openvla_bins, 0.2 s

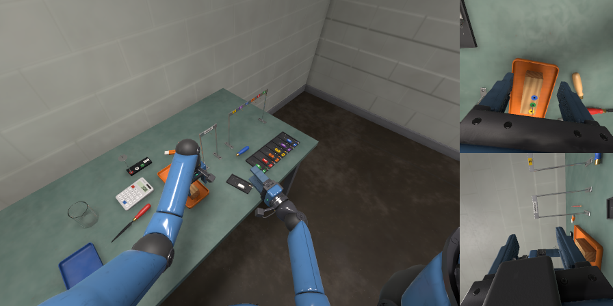R 93 84 826, -58 -66 47, 1 58 82, 64. L -138 135 873, 0 65 76, -71 54 -46, 73. Base. Camera 874, 0 -65 -76

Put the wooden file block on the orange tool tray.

128 128 128 128 128 128 174 130 127 124 128 128 128 199 128 128 128
